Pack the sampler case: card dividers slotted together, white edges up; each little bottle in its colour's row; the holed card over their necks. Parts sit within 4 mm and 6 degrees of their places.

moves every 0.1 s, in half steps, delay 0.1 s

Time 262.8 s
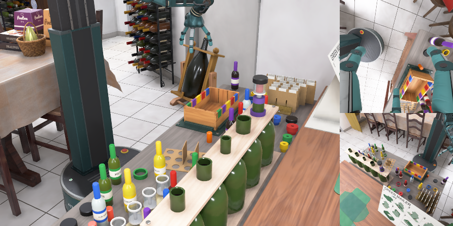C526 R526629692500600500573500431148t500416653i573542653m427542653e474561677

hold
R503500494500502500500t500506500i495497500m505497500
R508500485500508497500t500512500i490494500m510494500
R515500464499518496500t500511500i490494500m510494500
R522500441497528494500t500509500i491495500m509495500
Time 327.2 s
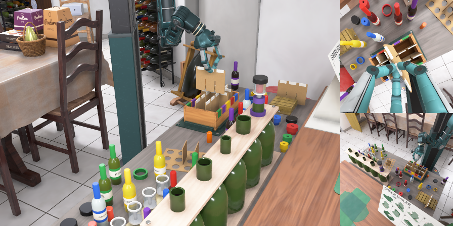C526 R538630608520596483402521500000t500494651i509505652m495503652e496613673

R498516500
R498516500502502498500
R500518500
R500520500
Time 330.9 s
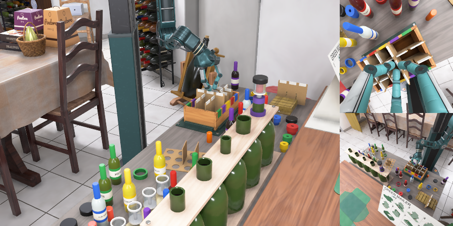C526 R538650608517598488402517502008t500488653i510506652m489506653e494613677

R500504498515500520500t500505500i496498500m505497500
R500502498515500520500t500504500i495497500m505497500
R500508500510500514500t500505497i495497497m505497497
R500514500t500506497i493496496m507496496
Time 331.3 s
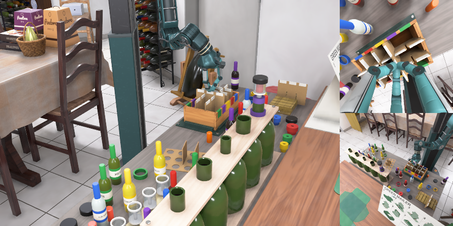C526 R538650608503600498400503503000t500492654i508504654m493504654e498612670

R498520500t500506497
R498522500t500513494i485491491m515491491
R498522500t500522487i474485480m526485480
R500522502t500528481i467481471m533481471
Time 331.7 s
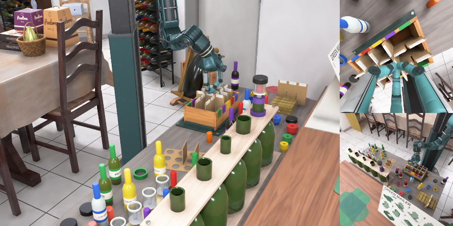C526 R537653608500600500400500503000t500493653i507504653m494504653e498612669

R500516502
hold
hold
R500500500
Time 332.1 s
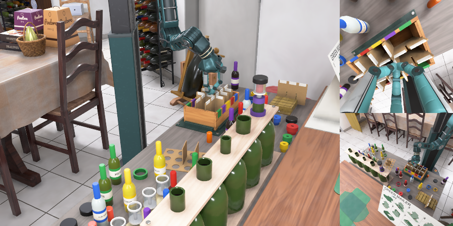C526 R538654608501600499400501503000t500494653i506503652m494503652e498612669

R500482502i469482472
R504458502t500519487i477487481m524486481
R510440504498500498500t500503496i494496494m506496494
R526444509498500496500t500491499i506504499m494504499
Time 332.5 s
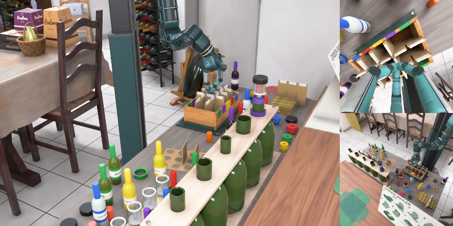C526 R538650608500600500400500503000t500494653i506503652m494503653e499612668

R547456514498500496500t500491500i508504500m492505500
R573476524498500496500
R593490529496500494500
R603500533496500492500
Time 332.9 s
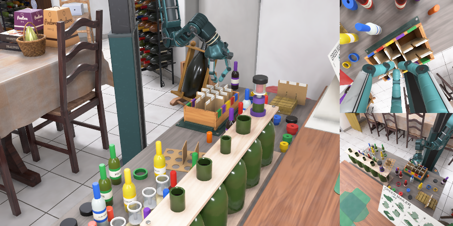C526 R547641611503600498400503504012t500485652i512507652m488507652e501611667

R605500532496500492500
R607500534496500492500
R607500534496500492500
R607502534496500492500
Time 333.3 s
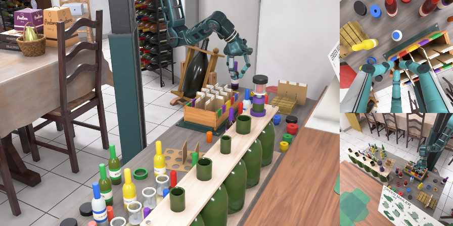C526 R568641618507600495400507503015t500484652i514508652m486508652e507611667

R607500532496500492500
R607500534496500492500
R605500534496500492500
R605502534496500492500
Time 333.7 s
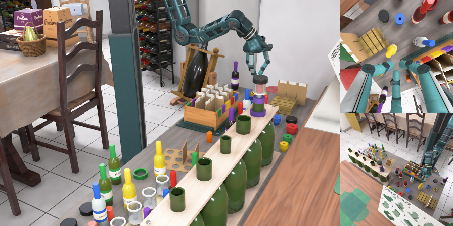C526 R591641624511599492401512503015t500484652i514508652m486508652e517608667

R607500534496500492500
R607500534496500492500
R605502532496500492500
R597508531498500492500
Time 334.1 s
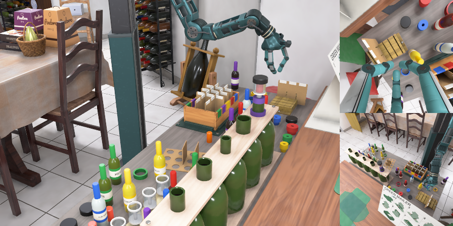C526 R613641631516598489401516503015t500484652i514508652m486508652e529603667

R585516527498500494500
R563534520496500494500
R540548513496500494500
R520550505
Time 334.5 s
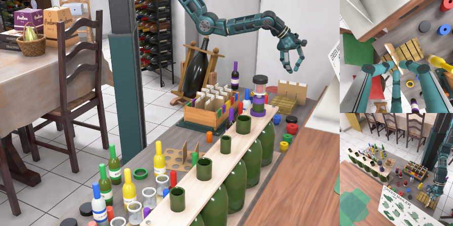C526 R631645637519597487402520503015t500484652i514508652m486508652e540597667

R508536500500500496500
R502520500
R498508500
hold
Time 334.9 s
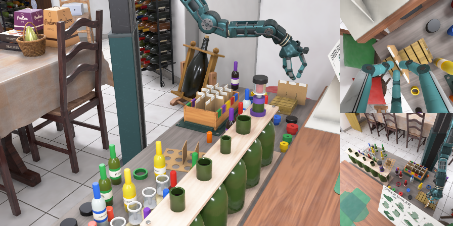C526 R634653638522597487403522502015t500484652i514508652m486508652e542596668

hold
R500510502500498500500
R502520504
R502528504500498500500
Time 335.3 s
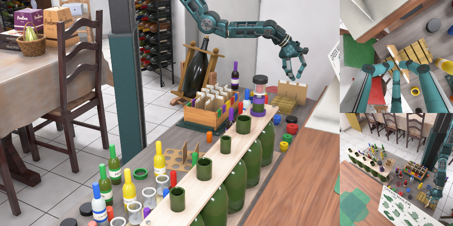C526 R633654638522597487403522502015t500484652i514508652m486508652e541596668

R502526502
R500522500
R500516500t500503500i498499500m502499500
R500510500t500505500i496498500m504497500
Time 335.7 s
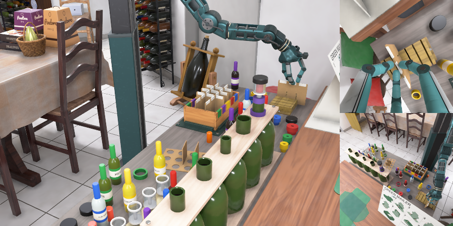C526 R634659639522597487403522501015t500484652i514508652m486508652e542596668

Rt500505500
R500502500t500505500i496498500m505497500
Rt500505500i496498500m505497500
R500504500t500505500i501500500m505497500
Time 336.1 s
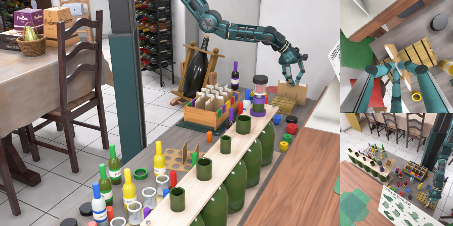C526 R634660638522597487403523501007t500489653i511506653m490506653e543595667

Rt500502499i498499499m502499499
Rt500510494i486492492m513492491
Rt500519487i474485482m524486481
Rt500525482i468482473m530483473
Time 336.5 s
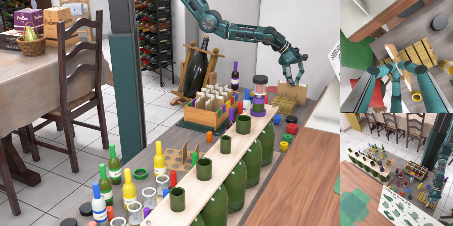C526 R634660638522597487403523501002t500492653i510506653m493504652e543595667

R498502500t500524483
R498498500
R500486500t500523484
R500468500
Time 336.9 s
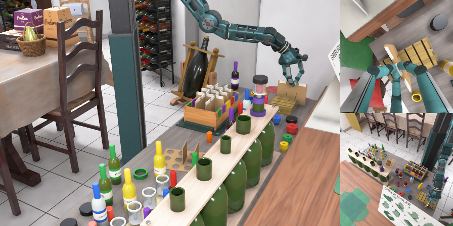C526 R634661638522597487403522501000t500494651i509505652m495503651e543595667

R500452500
R500440500
R502424500
R500410500
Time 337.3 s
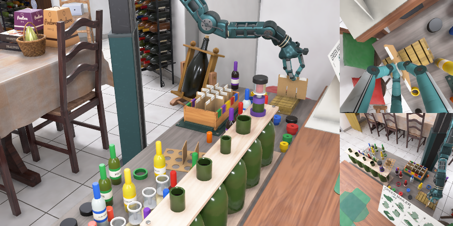C526 R634652638522597487403523501000t500494651i509505652m495503651e541596668

R492400496
R482396493
R463406483
R445424478
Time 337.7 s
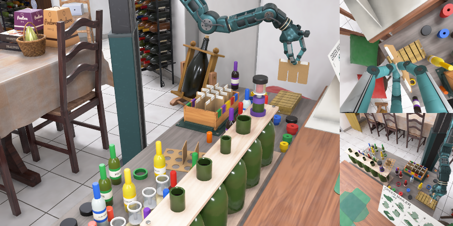C526 R632632638523597487403523501000t500494651i509505652m495503651e541596667

R423448471500500502500
R407466463498500502500
R399484459
R397496459
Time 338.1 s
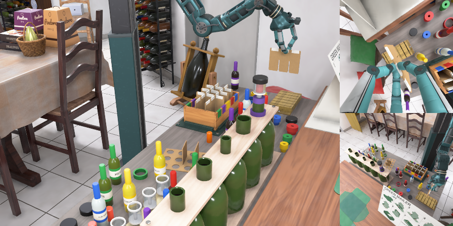C526 R618620632522596486403523501000t500494651i509505652m495503651e535600665

R394502458
R394504458
R394504458498500504500
R395504460
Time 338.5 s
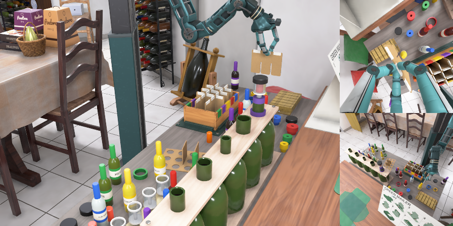C526 R596619624522596486403523501000t500494651i509505652m495503651e522606664

R397502459
R397502459500502502500
R396502457
R395502460m528484475
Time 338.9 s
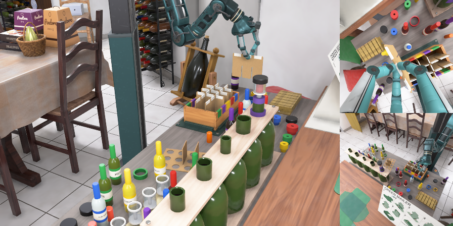C526 R575620615521597485402522501000t500494651i509505652m495503651e511609663

R395502460498500502500
R397500459
R399500459
R403502461
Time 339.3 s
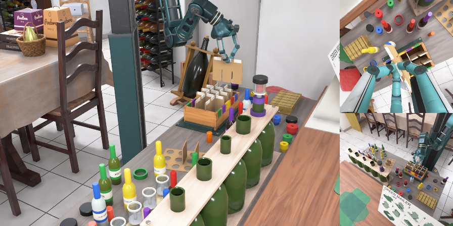C526 R550620606521596484402521501000t500494651i509505652m495503651e501610662

R417510467
R435520474498502502500
R459534483
R480542493500500502500
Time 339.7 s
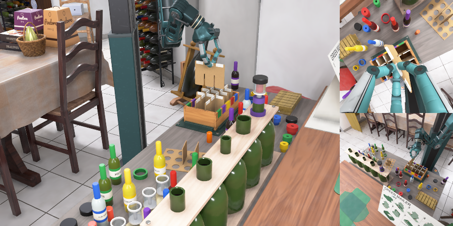C526 R534623599520596483402521501000t500494651i509505652m495503651e496611662

R492538496
R498526500
R500514500
hold
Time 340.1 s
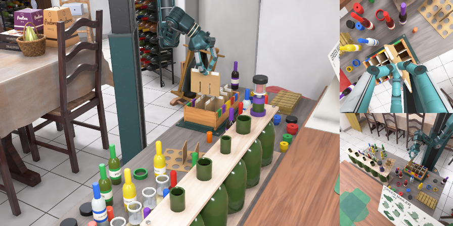C526 R533629599520597483402520501000t500494651i509505652m495503651e496611665

hold
hold
R500506500502500498500
R500512500506500496500
R500516500506498496500
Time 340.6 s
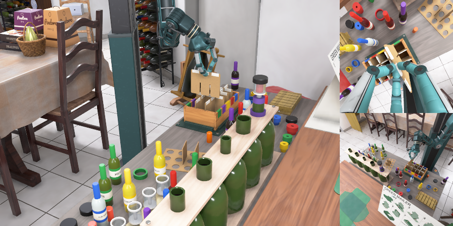C526 R533630599520597484402521501000t500494651i509505652m495503651e495611665

R500516500
R500518500
R500520500
R500524500
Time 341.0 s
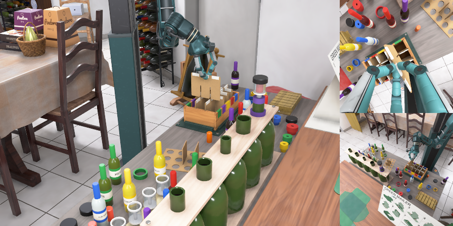C526 R533634599522597486403523501000t500494651i509505652m495503651e495611666

R500530500
R498540502i470483475
R498552502
R500556500
